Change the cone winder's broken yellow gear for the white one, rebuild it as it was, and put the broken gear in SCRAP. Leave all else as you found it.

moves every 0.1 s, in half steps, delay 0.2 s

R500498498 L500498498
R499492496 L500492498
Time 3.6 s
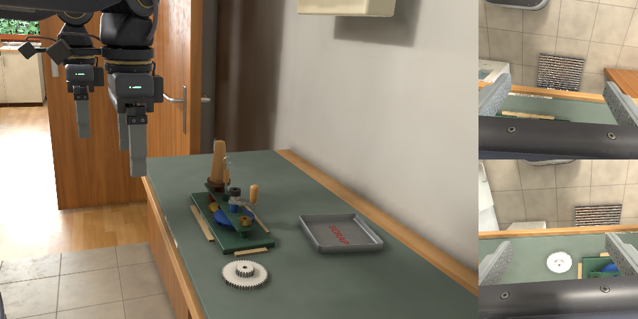C520 R464557393500600500461500592110e422495327 L423562452500600500461500592110e351499423

R499480496e500482500 L499478496e500482500
R497462497e500464500 L499462496e498464499
R498450499e500454500 L497450497e498454500
R498452499e500456500 L498452499e500456500
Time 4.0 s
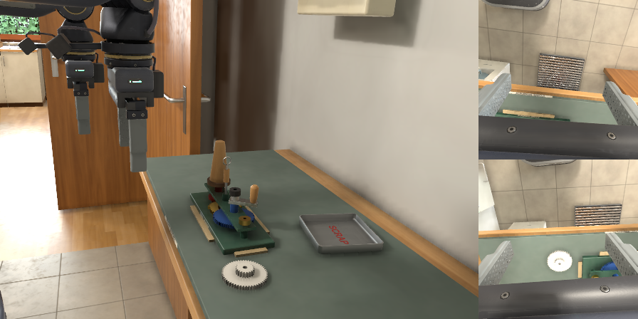C520 R464552393500600500461500592110e422491327 L424558452500600500461500592110e351495423

R500458498e500456500 L500456498e500456500
R499472496e500462500 L499472496e502462500
hold
hold
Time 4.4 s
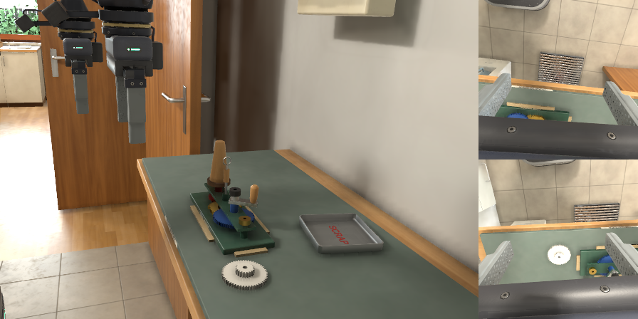C520 R464544393500600500461500592110e422483327 L423549452500600500461500592110e351486423

hold
hold
hold
B501501500
R500498498 B506507501
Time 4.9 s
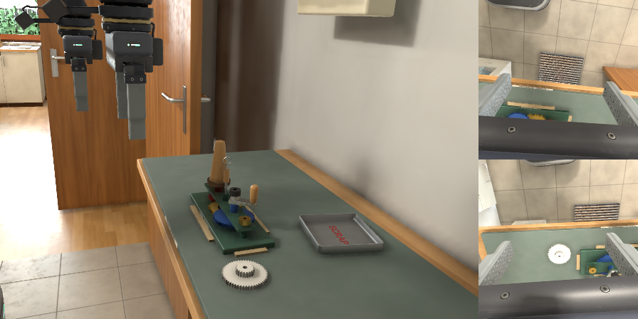C520 R464544393500600500461500592110e422482327 L423549452500600500461500592110e351486423

B514517502
B522527502
B529536503
B534542504
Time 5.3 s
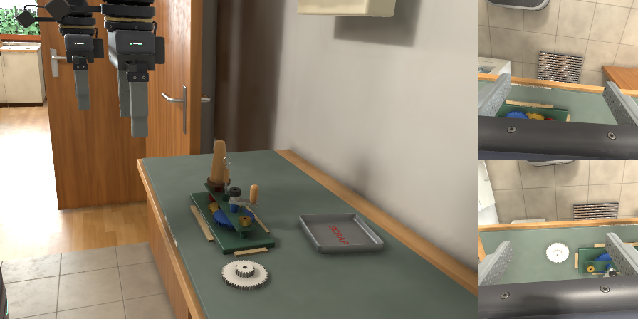C520 R465544398500600500461500592110e425482335 L425549457500600500461500592110e353486430

B539548505
B541551505
B542551505
B540550505
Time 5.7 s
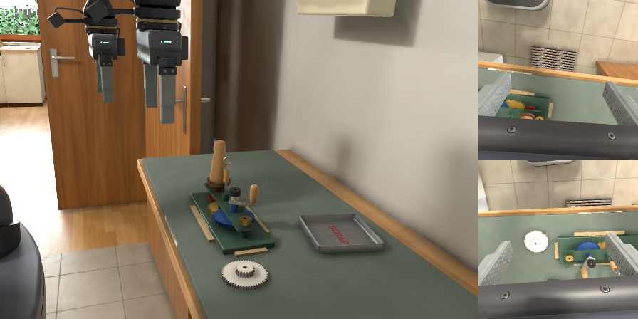C520 R471544422500600500460500592110e432482359 L430549481500600500460500592110e359486454

B537546504
B533541504
B527532503
B520524502
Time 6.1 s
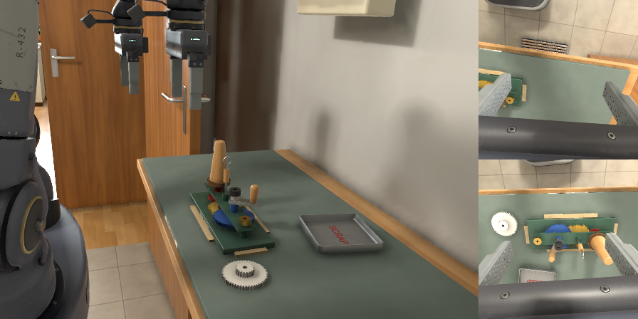C520 R477544450500600500459500591110e439482384 L436549507500600500459500591110e365486477

B511514501
hold
hold
hold
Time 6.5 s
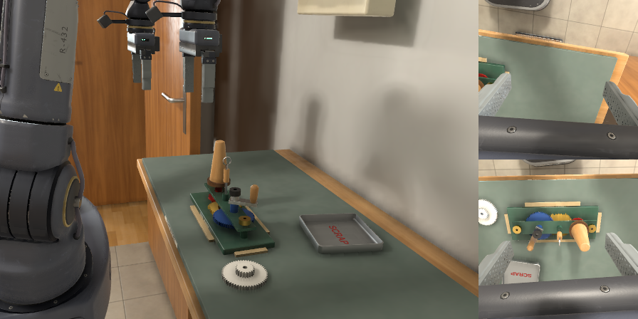C520 R480544461500600500458500591110e441482392 L438549518500600500458500591110e366486486

hold
hold
hold
hold
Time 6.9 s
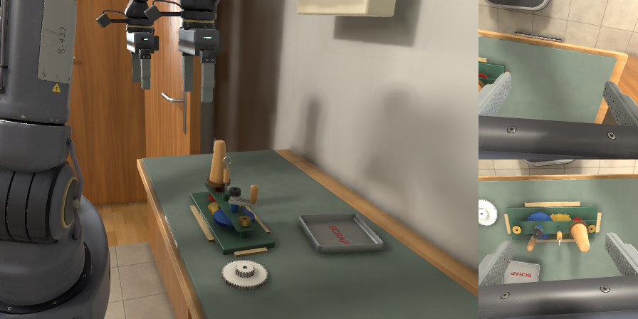C520 R480544460500600500458500591110e441482393 L438549518500600500458500591110e367486486

R509496479500536500494 L514502484500512500494
R523492461500572500500 L534508473502522500500
R537488441502592500500 L557514457502530500500
R544488431502592500500 L571518447500532500494
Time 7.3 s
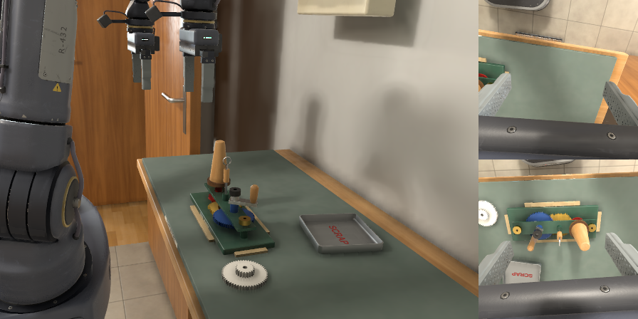C520 R481543458500600499474500597110e440482391 L440550516500600500463500593110e369485487

R549488424500596500494 L579522438500532500494
R550490419498598500500e493496473 L585524437500532500494
R550492419500596500494e494496477 L585526437500532498494
R550496421500594500500 L583526437500530498494
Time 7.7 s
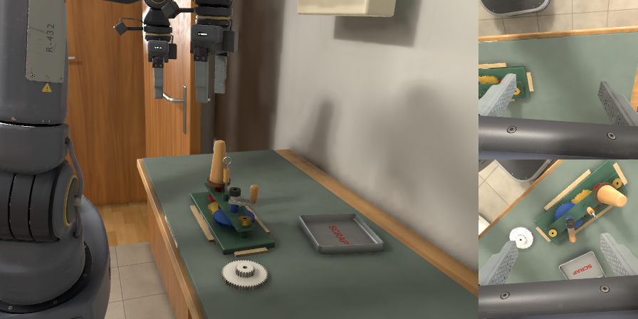C520 R491541444500600500541500591098e439480384 L455554506499600500485500599095e381485493

R547500426500596500494 L583526436500530498494
R543506433498592499500 L583528437500530500494
R530514449498578499494 L582532440500532500494
R519518468500562500500 L580536440500534498494
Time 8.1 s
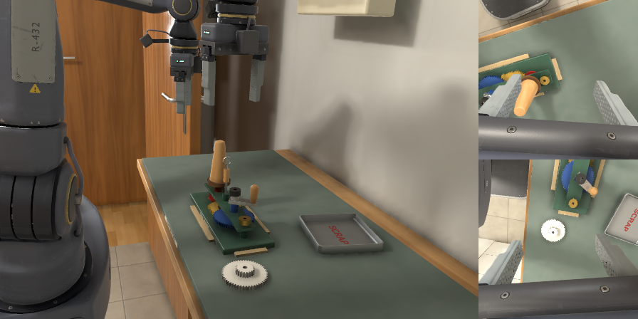C520 R501541428500600501590500544086e439480381 L473560493500600500507500600083e399486497

R507512486500534500494 L569540447500534498494
R499502494500512498500 L555548457500532498494
R496498499500502498494 L531560478500520498494
R496498499500500500500 L510570491500508498494
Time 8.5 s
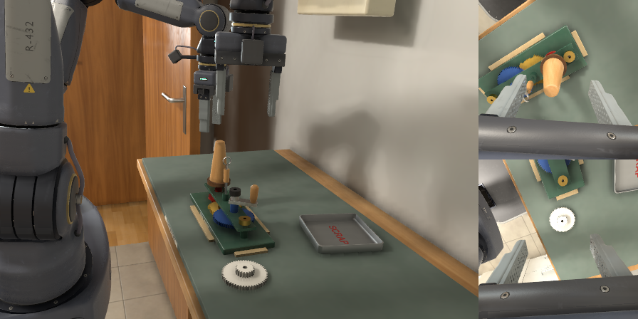C520 R505544423500600500600500508074e438480381 L489568481499600500532500595071e417490497

R498500500500498500494 L498568500500500500494
L496556501500498500494
R498498499500500500494 L498540499500500500494
L498526499500500498494
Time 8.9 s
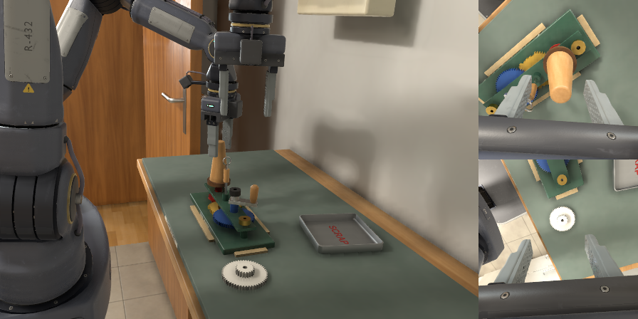C520 R505544423500600500600500508062e438480381 L492582479499600500537500593059e423493498

R498498499500500500494 L498512499500500498496
L498504500
R498500499500500500494
hold
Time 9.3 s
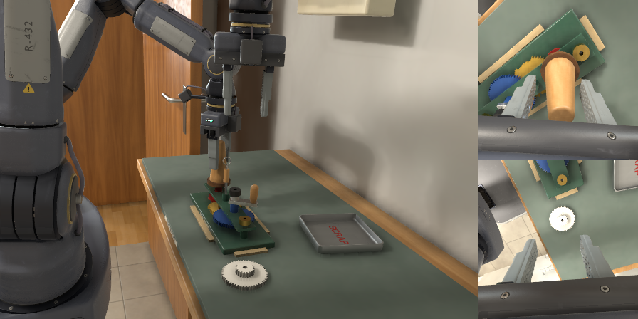C520 R505544423500600500600500508050e438480381 L492587479500600500537500593052e424493498

R498498499500500500494 L498498499
hold
hold
L495496497
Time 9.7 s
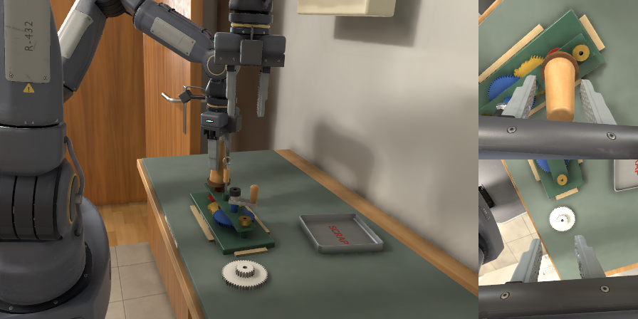C520 R505544423500600500600500508038e438480381 L492587479500600500537500593052e424493498

hold
hold
R498500499500500500497
R498500499500500500497
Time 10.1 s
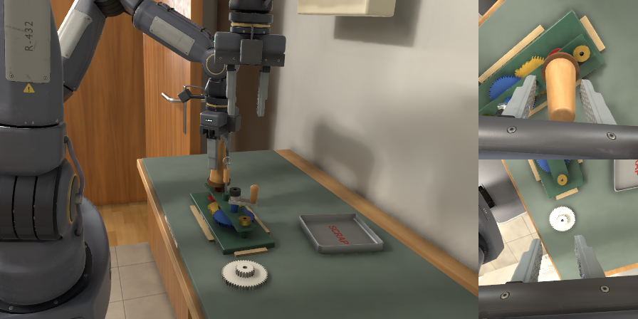C520 R505544423500600500600500508038e438480381 L491587479500600500537500593052e424493498

hold
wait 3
L500500502
L500500502500500502494
hold
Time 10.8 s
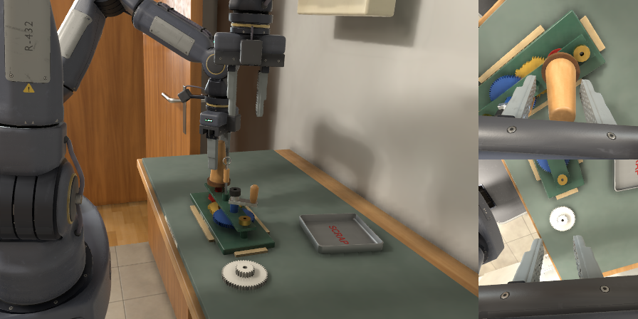C520 R505544423500600500600500508035e438480381 L491587479500600500537500593052e424493498

hold
L498498500
hold
L498498500501500498494
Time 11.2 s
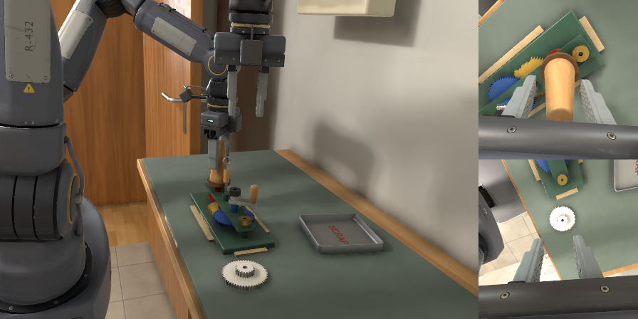C520 R505544423500600500600500508035e438480381 L492587479499600500537500593046e424494498

hold
L500498498500500500494
hold
L498500499500500500494
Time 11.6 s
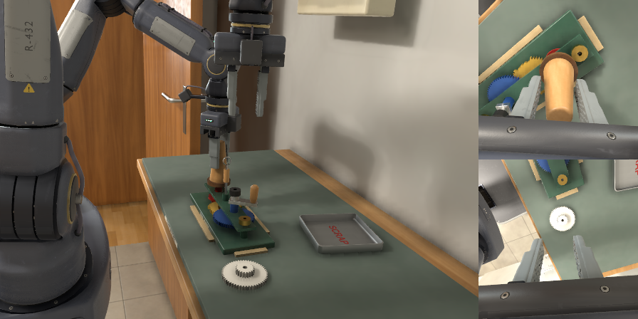C520 R505544423500600500600500508035e438480381 L492587479500600500537499593035e424493498

L498500499
L498500499500500500494
R498500500500502500500 L498498499
R499514511500518500500 L498488499
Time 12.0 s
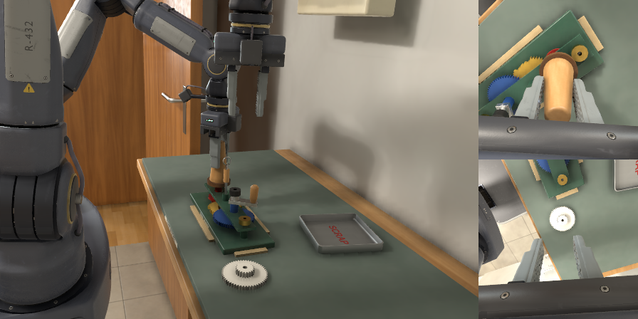C520 R505544423500600500600500508035e438480381 L492587479500600500537500593034e424493498

R496530524502536500500 L498476499
R493550539500546500500 L498456499
R490566550500552500500 L497446503
R490578558500554498500 L491458521500510500500
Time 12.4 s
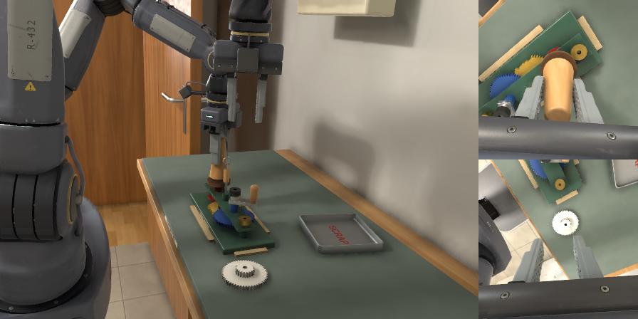C520 R504550427500600500599500487035e437481388 L492583479500600500537500593034e422492498

R490580558500552498500 L484486543500522500500
R493584560500554500500 L478518566500528500500
R493582560502552500500e496538588 L475542579500530500500
R492582556502550500500e495542584 L473558581502528500500
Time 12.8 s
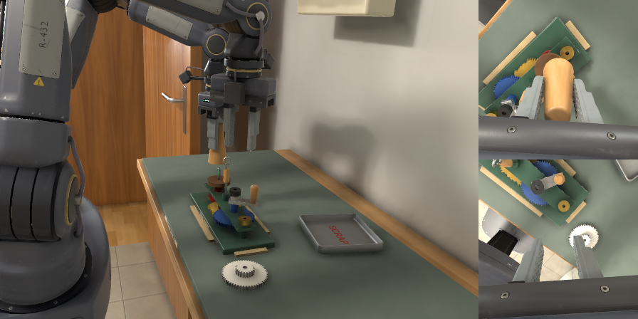C520 R503567440500600499587500450035e436486406 L489579487500600500549500587034e417492501

R492580548502548500500 L476564574502526500500
R495572536502546500500e495544569 L478564561500524500500
R496564526500540500500e488548567 L483560548500520500500
R497546513500522498500e492536548 L488554532502516500500
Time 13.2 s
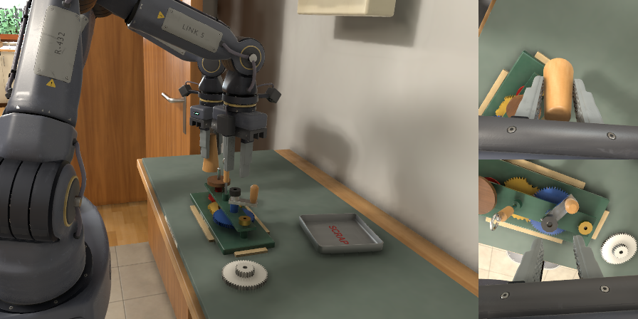C520 R502584451500600500563500423035e435495423 L484592504500600500565500576034e416495507

R499534502e500520525 L492548518502512500500
R499520496502500500500e504508509 L495536505500506500500
R499514496e505506505 L498524500
R498506499 L500514498
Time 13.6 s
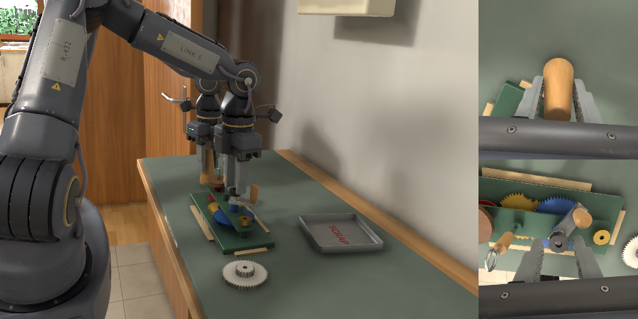C520 R502592452500600499555499417035e434500430 L483603509500600500571500570034e419498511

R498502499 L500508498
hold
hold
hold
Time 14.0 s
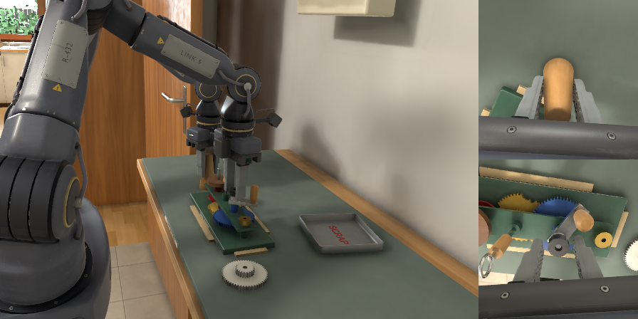C520 R502593453500600500555500417035e434501430 L483605509500600500571500570034e420499511

hold
R499496496
hold
R499498496
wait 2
L499500496502500500490
R500500498500500500465 L499500496502500500518
hold
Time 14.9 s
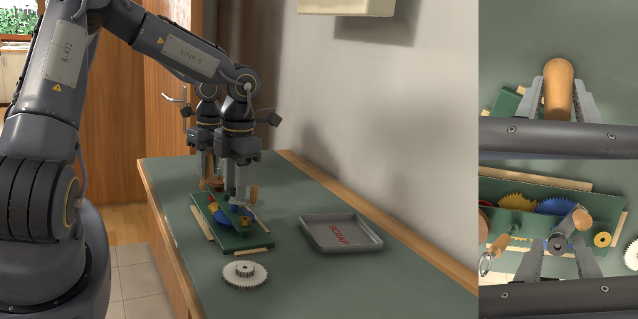C520 R502593452500600500555500417035e434500430 L483605509500600500571500570034e420499511

hold
hold
hold
R500498498
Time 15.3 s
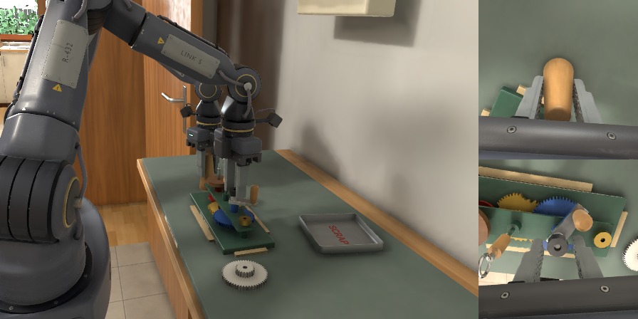C520 R502593452500600500555500417029e435501430 L483605509500600501571500570033e420499511

hold
L500498498
R500498498500492500500 L500494498
R500498498500452500500 L500472498
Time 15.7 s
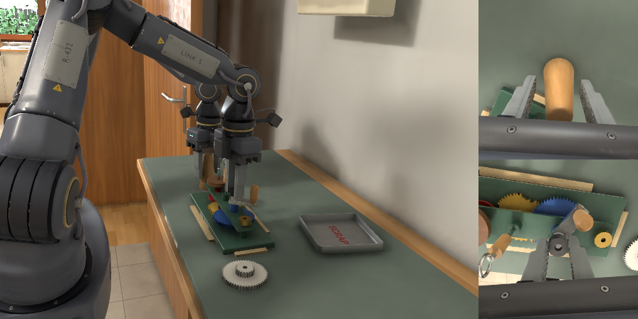C520 R502593452500600500555500417023e435501430 L483605509500600501571500570052e420499511

R500498498502406500500 L500444498
R499498496502380500500 L499420496
R499498496500374500500 L499414496500504500500
R499498496500376502500 L500436498498526500500
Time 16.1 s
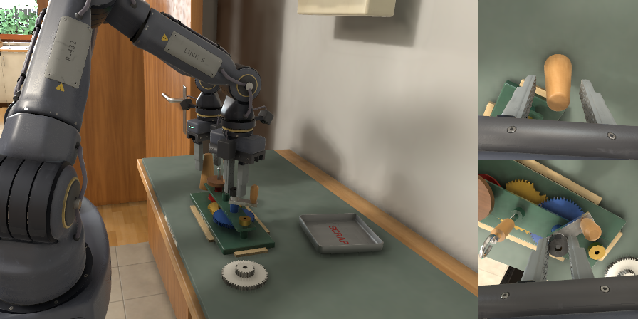C520 R502593453500600500591500459022e439496424 L483595509500600501571499570052e415496509

R499498496500374502500 L498460499500548500518
R499498496500378500500 L498478499500554500500
R499498496500376500500 L499482496500552500500
R499498496500376500500 L500488498500532500500
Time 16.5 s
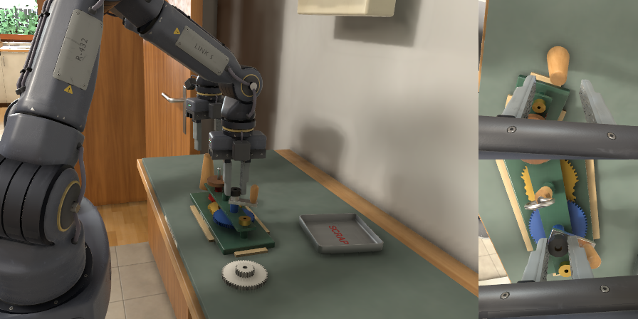C520 R502593453500600500589500545022e447492415 L483585509500600500588500548052e411494508

R497498497500378500500
R497498497500376500500e536494472
R497498497500376502500
R497498497500376500500
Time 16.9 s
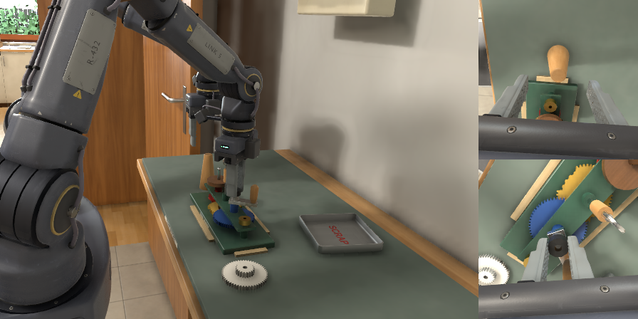C520 R502593453500600500520500598022e455490408 L483584509500600500594500535070e410494509

R497498497500378500500
R499498496498376500500
R499498496498378500500
R499498496500378500500
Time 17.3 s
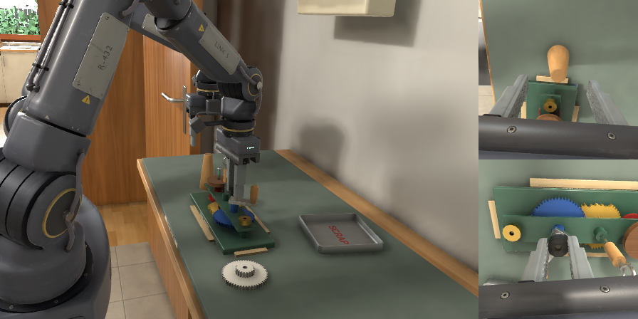C520 R502593453500600500436500576022e462490401 L483584509500600500593500536070e410494509

R499498496500376500500
R499498496500376500500e526508481
R499498496498378500500
R499498496500378500500
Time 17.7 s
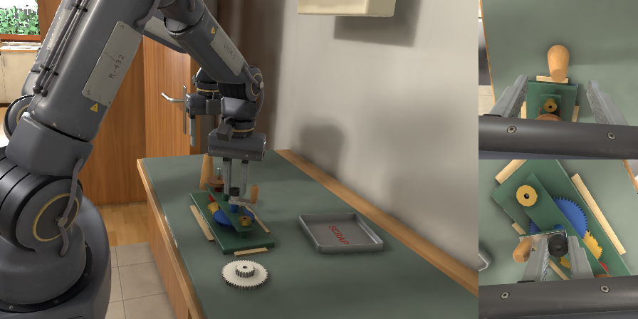C520 R502593453500600500400500498022e469491396 L483584509500600500593500536070e410494509

R499498496500376500500
R499498496500374500500
R499498496500376500500
R499498496500374500500
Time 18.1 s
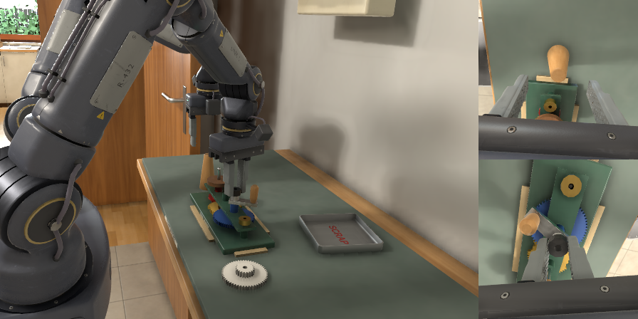C520 R502593453500600500449500414022e475493391 L483584509500600500593500536070e410494509

R499498496500378500500
R499498496500378500500
R499498496500378500500
R499498496500374500500e522514488
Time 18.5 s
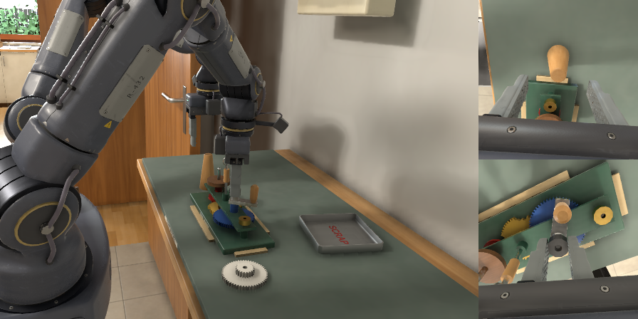C520 R502593453500600500523500403022e481496387 L483584509500600500593500536070e410494509

R499498496500384500500
R499498496500426500500
R499498496500472500500
hold
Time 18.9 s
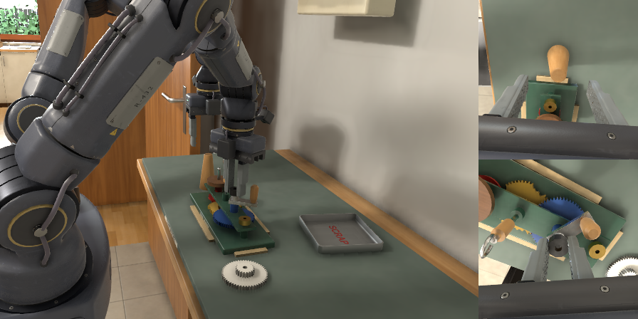C520 R502593453500600500584500446022e485498385 L483584509500600500593500536070e410494509

hold
R499498496500502500510
R499498496500502500509
hold
hold
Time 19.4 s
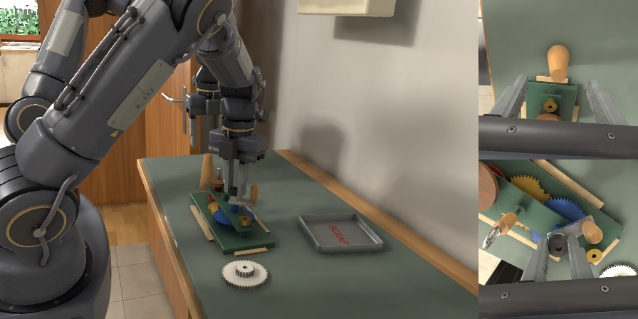C520 R502593452500600500586500448028e485498384 L483584509500600500593500536070e410494509

R498500499500510500500
R498500499500550500500
R498498499500594500500
R498498499500620500500
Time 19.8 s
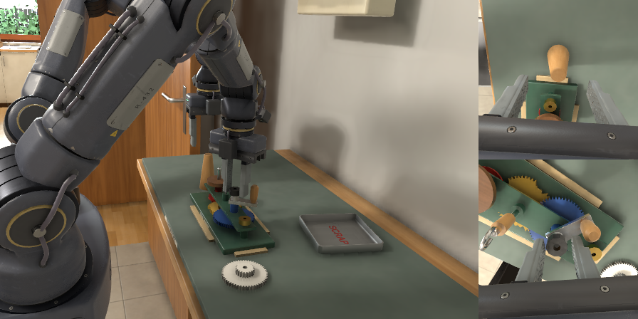C520 R502593452500600500577500436031e484498385 L483584509500600500593500536070e410494509

R498498500500622500500
R498498500500626500500
R498498499500626500500
R500500498500622500500
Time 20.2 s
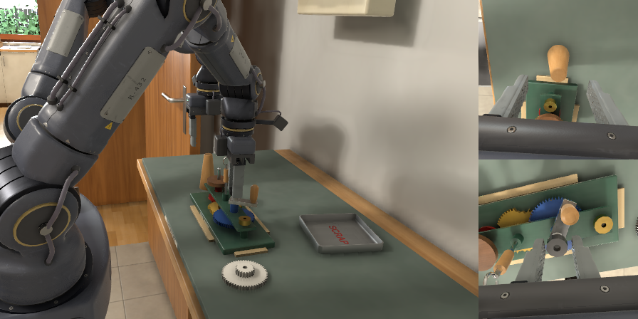C520 R502593452500600500488500401031e479495388 L483584509500600500593500536070e410494509

R500500498500622500500
R498498499500624500500
R498498499500624500500
R500498498500624500500e468490527
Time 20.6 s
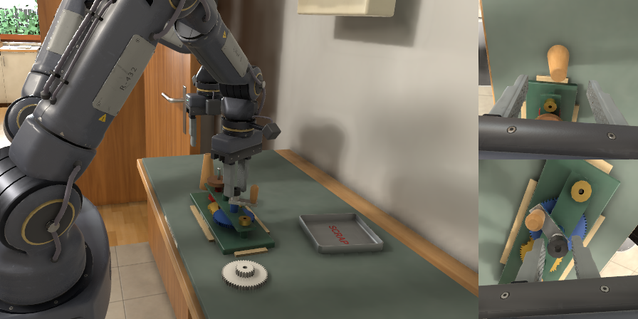C520 R502593452500600500422500438031e473492392 L483584509500600500593500536070e410494509

R500500498500624500500
R498498499500622500500
R498500499498624500500
R500498498498622500500
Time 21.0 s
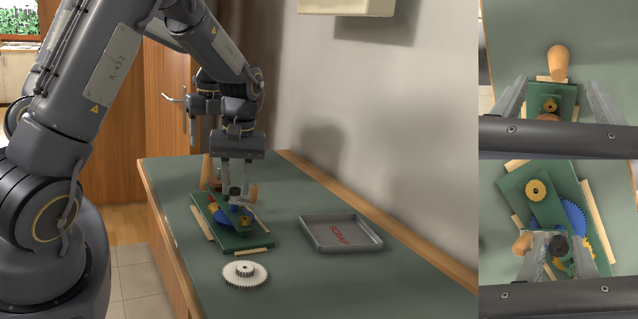C520 R502593452500600500402500522031e467490397 L483584509500600500593500536070e410494509

R500498498500624500500
R498498499500626500500
R497500497500624500500
R500500498500624500500e461502535
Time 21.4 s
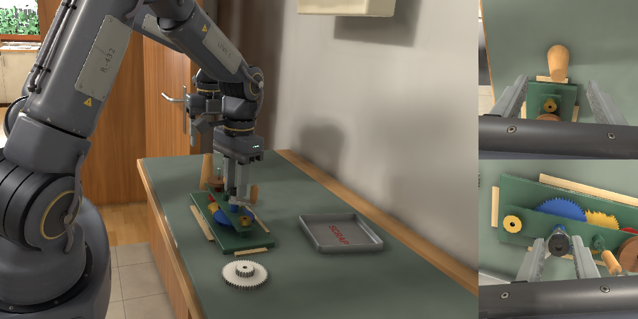C520 R502593452499600500456500590031e461490403 L483584509500600500593500536070e410494509

R500500498500622500500
R498498499500624498500
R500498498500622498500
R500498498500624500500
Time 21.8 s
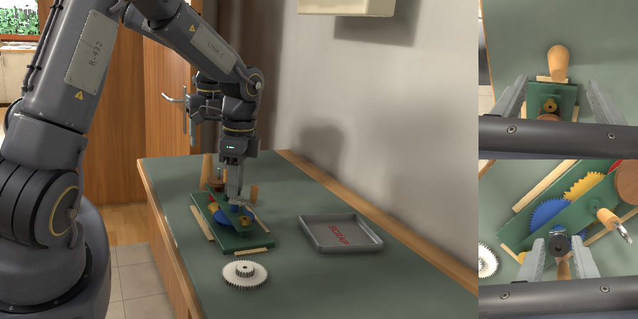C520 R502593452500600500543500590031e453490410 L483584509500600500593500536070e410494509

R500500498500624500500
R498500499500622500500
R497500497500624500500
R499498496500624500500
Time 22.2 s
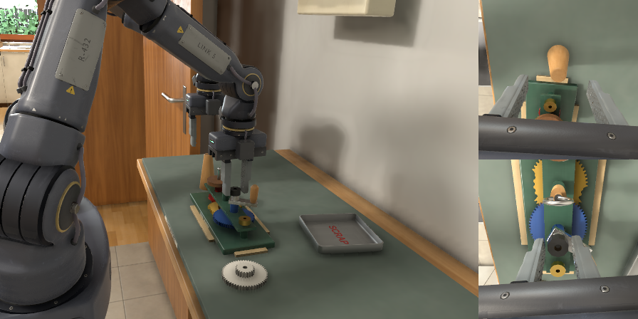C520 R502593453500600500597500523031e445493417 L483584509500600500593500536070e410494509

R500498498500616500469
R500498498500572498500
R500500498500528498500
hold
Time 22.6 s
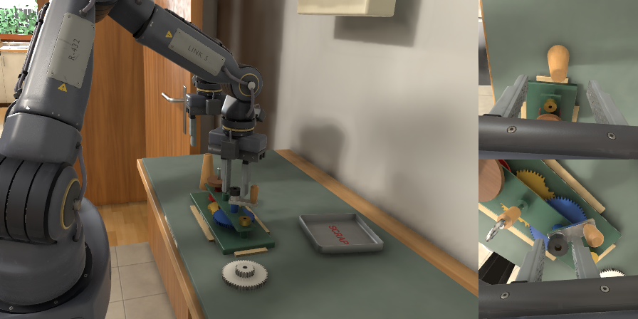C520 R502593453500600500586500449031e439496424 L483584509500600500593500536070e410494509

hold
R499498496500500500500
R499498496500492500500
R499498496500450500500
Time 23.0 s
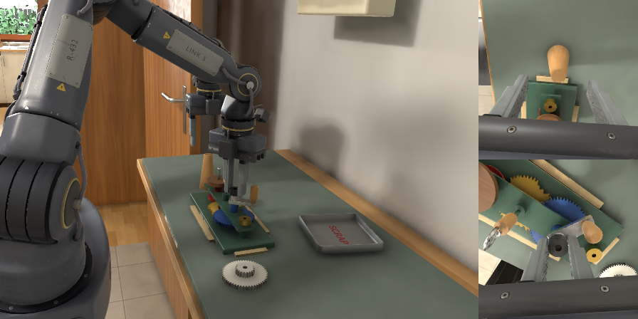C520 R502593453500600500585500448022e439497425 L483584509500600500593500536070e410494509

R499498496500404500500e528482472
R499498496500380502500
R499498496500378500500
R499498496500376500500
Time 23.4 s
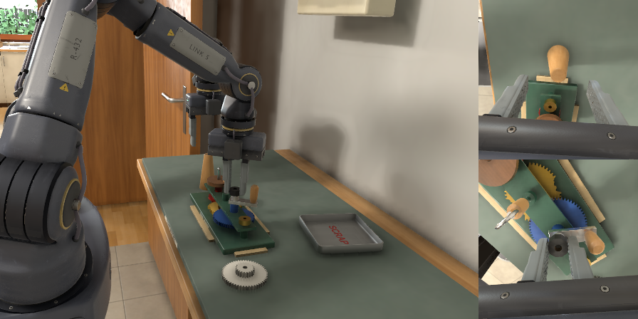C520 R502593453500600500600500502022e443493419 L483584509500600500593500536070e410494509

R499498496500376500500
R499498496500378500500
R499498496500378500500
R499498496500376500500
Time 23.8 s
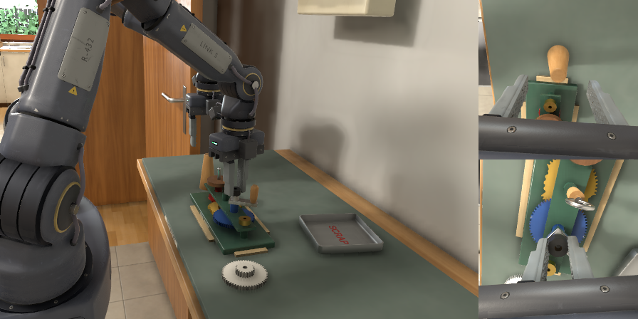C520 R502593453500600500561500579022e451490411 L483584509500600500593500536070e410494509

R499498496500376502500
R499498496500378502500e533500475
R499498496500376500500
R499498496500376500500
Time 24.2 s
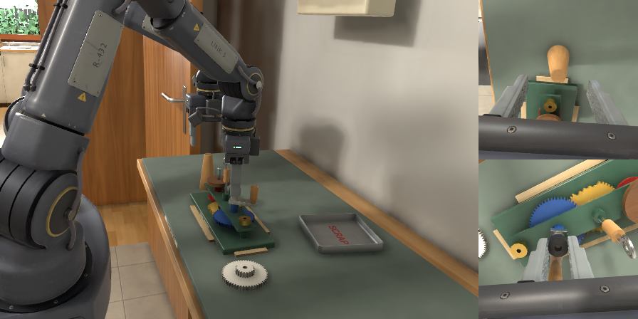C520 R502593453500600500476500597022e459489404 L483584509500600500593500536070e410494509

R499498496500376500500
R499498496500378500500
R499498496500376500500
R499498496500376500500
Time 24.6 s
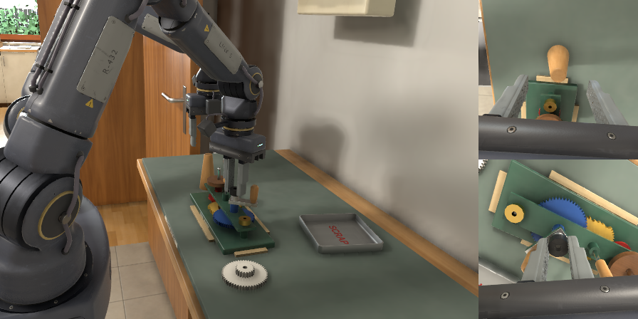C520 R502593453500600500409500542022e466490398 L483584509500600500593500536070e410494509

R499498496500376500500
R499498496500376500500
R499498496500378500500
R499498496500376500500e523510486
